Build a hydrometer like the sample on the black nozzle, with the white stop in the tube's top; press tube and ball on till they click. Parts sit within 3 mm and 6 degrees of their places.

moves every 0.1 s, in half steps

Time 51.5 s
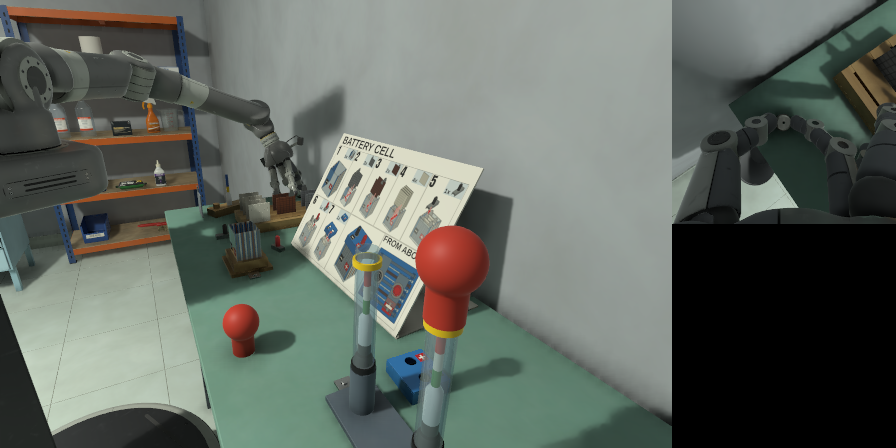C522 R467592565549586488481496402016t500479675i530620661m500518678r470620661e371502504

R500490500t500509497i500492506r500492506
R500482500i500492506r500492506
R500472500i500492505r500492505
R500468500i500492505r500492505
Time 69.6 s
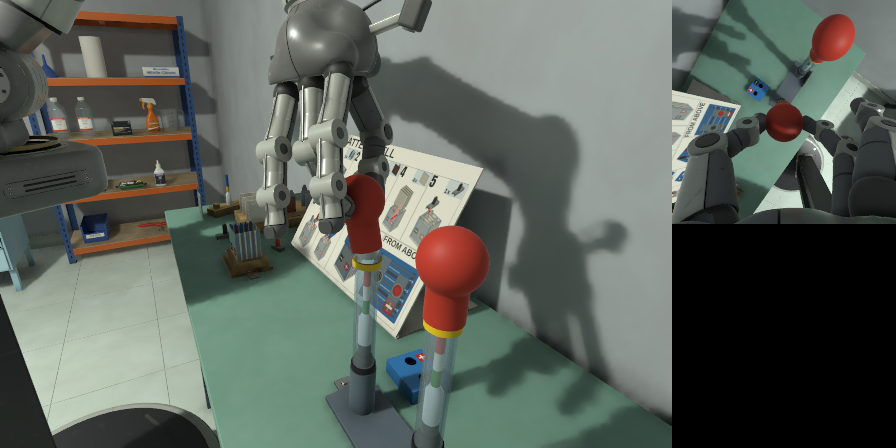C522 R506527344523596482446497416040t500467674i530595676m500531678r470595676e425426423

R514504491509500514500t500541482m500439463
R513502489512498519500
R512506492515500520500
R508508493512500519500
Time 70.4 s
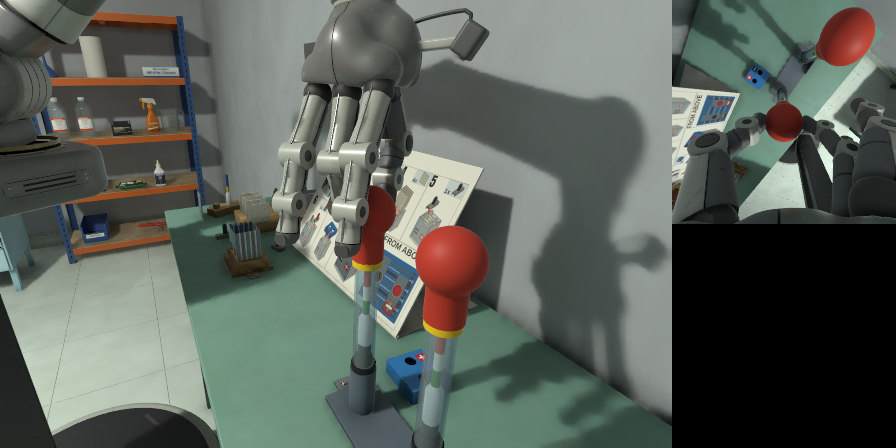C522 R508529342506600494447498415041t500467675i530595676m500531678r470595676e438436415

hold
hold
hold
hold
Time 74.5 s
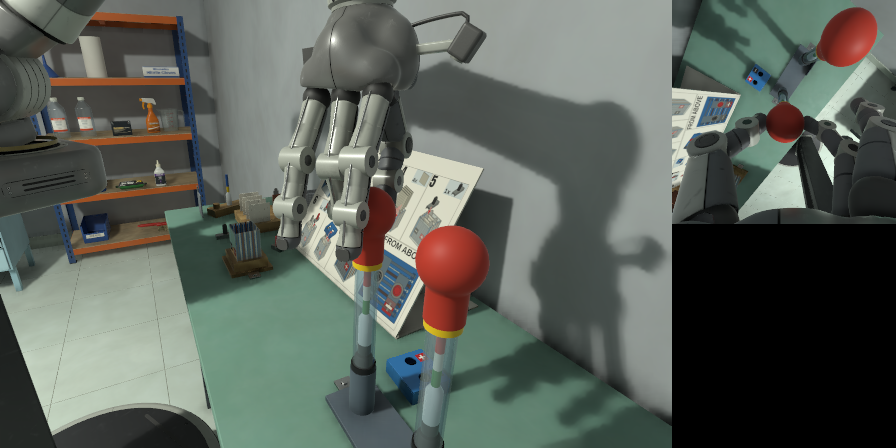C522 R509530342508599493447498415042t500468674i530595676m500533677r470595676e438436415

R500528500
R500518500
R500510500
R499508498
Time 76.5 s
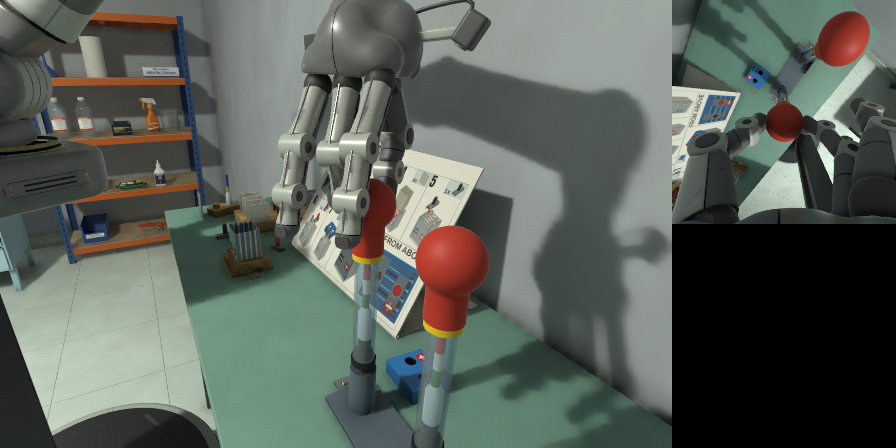C522 R508527342506600494447498415042t500467674i530595676m500533678r470595676e437435415

R500512500
R500514500
R500512500
R498508501
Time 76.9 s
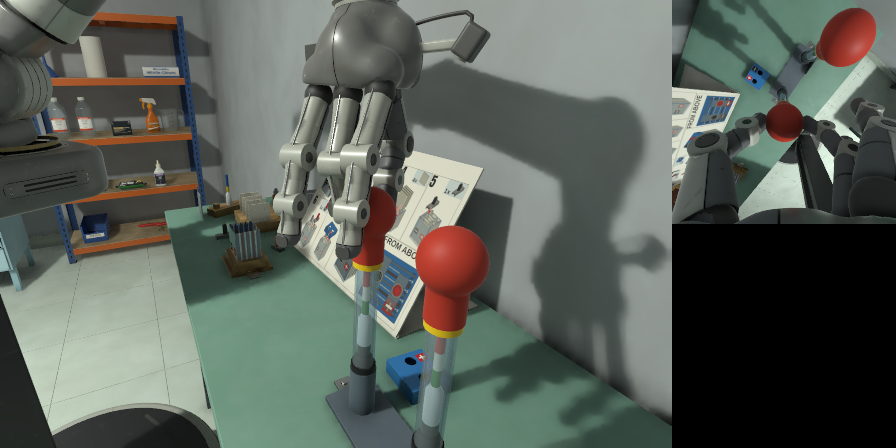C522 R509530342506600494447498415042t500467674i530595676m500533677r470595676e438436415

hold
R500508500
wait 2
R500504500t500522493m500464487
R500500500t500500501m500499500
R500498500t500499500m500501500
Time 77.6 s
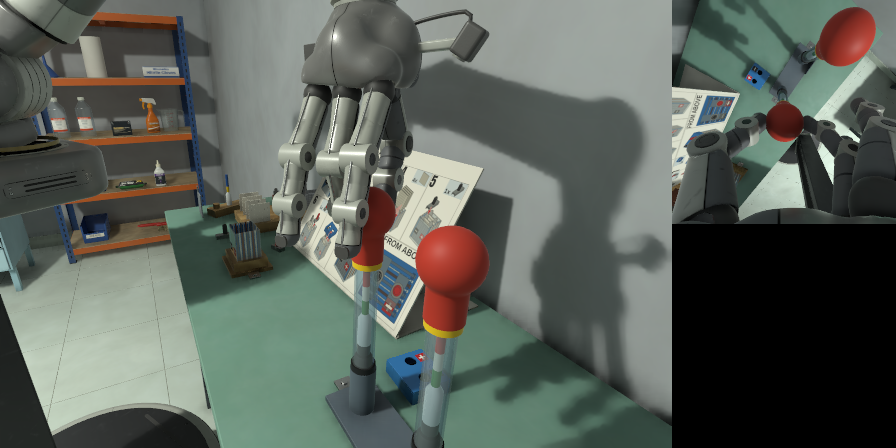C522 R508529342506600494447498415044t500466675i530595676m500534678r470595676e438436415

R500498500t500498500m500502500
R500498500t500497500m500502500
R500494500t500492500i500508496m500507500r500509496
R500484500t500482500i500516491m500516499r500517491
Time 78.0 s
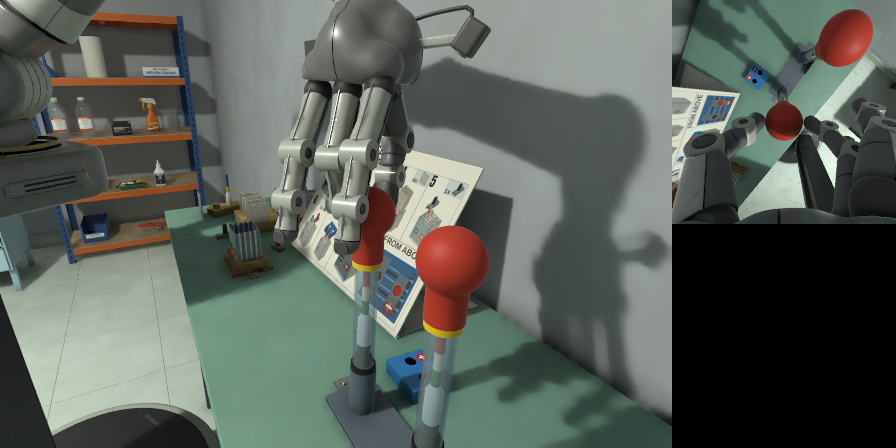C522 R508529342506600494447498415052t500462675i530597675m500538678r470597675e437436415

R498474501t500480501i500517490m500518500r500517490
R498458501i500515490r500516489
R497444503i500512492m500506500r500514490
R482438510t500497500i500509493r500511492
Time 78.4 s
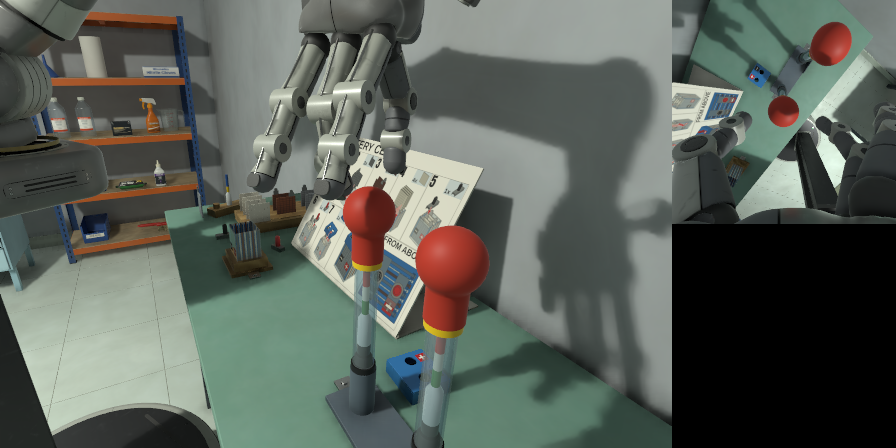C522 R508520342506600493447498415088t500444676i530617663m500555678r470619662e435433415

R463440516i500507494
R448454523r500502498
R443470526
R447480525i500502499r500501499
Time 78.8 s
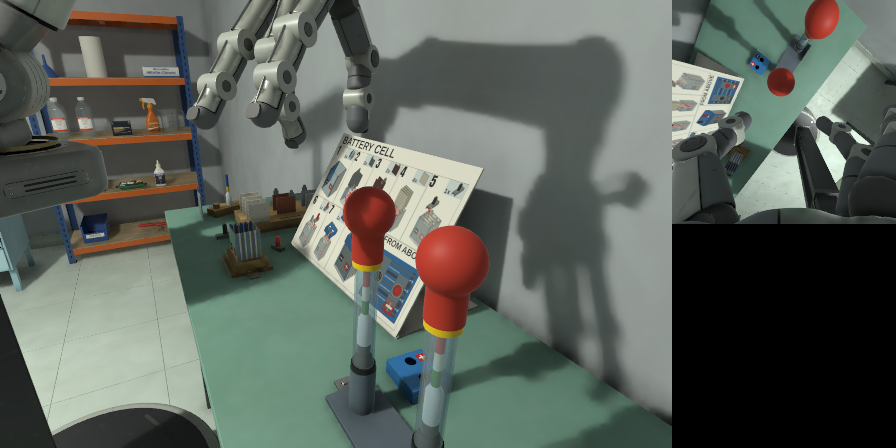C522 R496509347507600493447498415089t500443676i530624657m500555678r470624658e423424418

R455484523
R464488518
R473490513
R482494508
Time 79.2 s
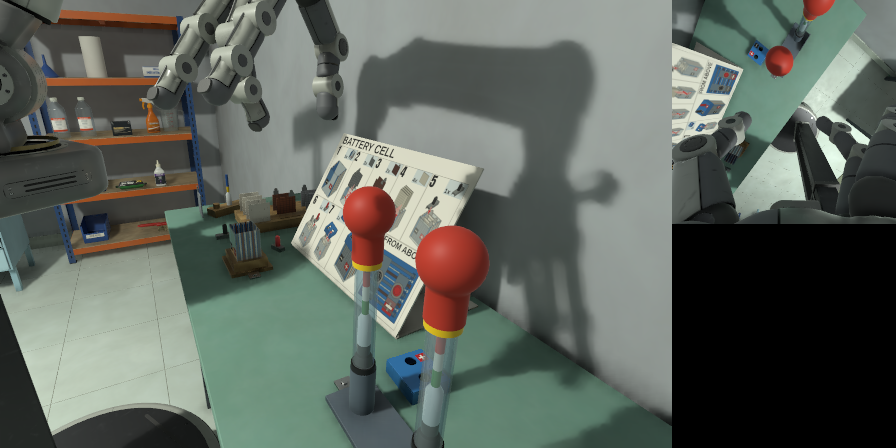C522 R489506350506600493447498416089t500443676i530625657m500555678r470624657e413418420

R489496506
hold
hold
hold
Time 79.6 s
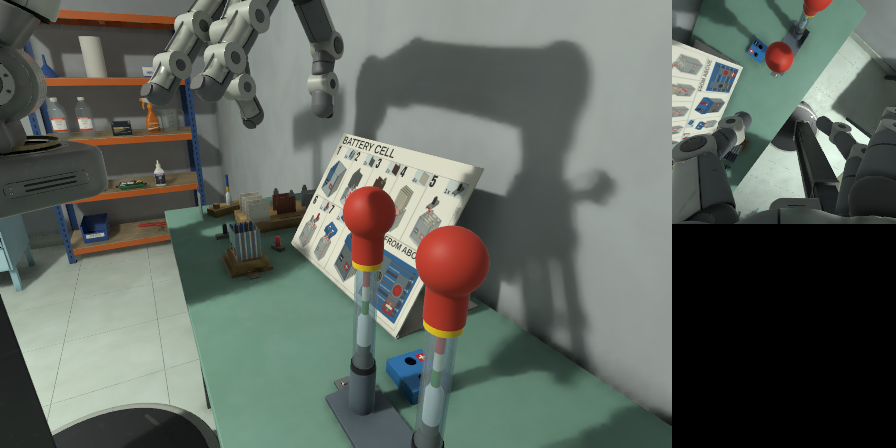C522 R488506351506600494447498415089t500443676i530625657m500555678r470624657e412417421

hold
hold
hold
hold
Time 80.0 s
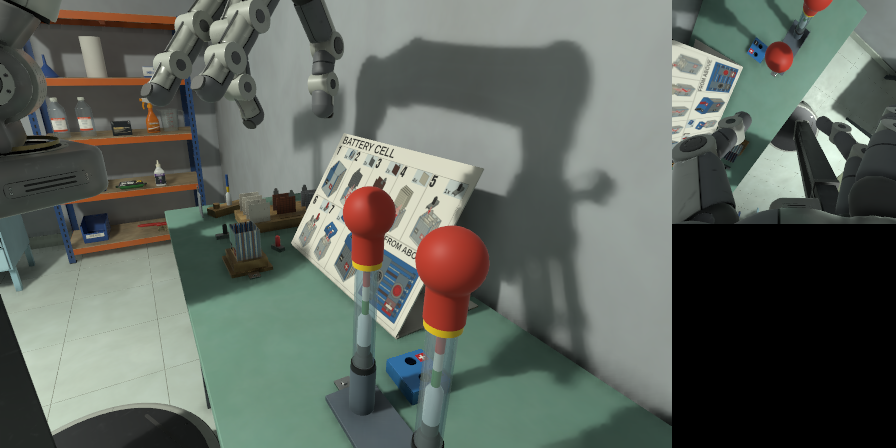C522 R488506351506600494447498415089t500443676i530625657m500555678r470624657e412418421

hold
hold
hold
hold
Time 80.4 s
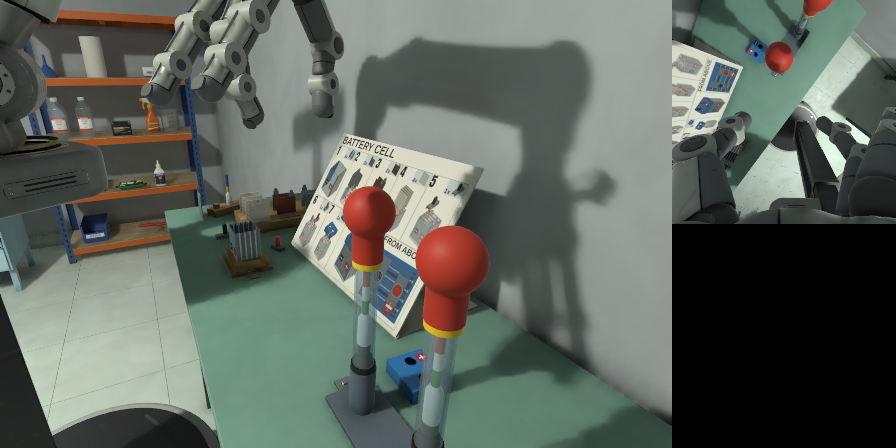C522 R488506351506600494447498415089t500443676i530625657m500555678r470624657e412418421

done
